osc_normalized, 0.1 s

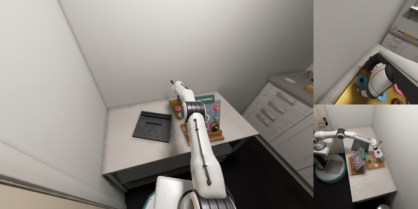R 943 28 61, 23 12 -97, 56 -83 3, 63, tips 22 24 177, 33 109 178, 9 109 178, -14 57 94, -30 56 85. Base. Head 8 45. Camera 24 168 848, 71 10 -70, 13 -99 0

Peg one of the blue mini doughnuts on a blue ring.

[0.002, -0.001, -0.031, 0.000, 0.000, 0.000, 0.07, 0.000, 0.000, 0.000, 0.000, 0.000, 0.000, 0.000, 0.000, 0.000, 0.000, 0.000, 0.000, 0.000, 0.000, 0.000, 0.000, 0.000, 0.000, 0.000, 0.000]
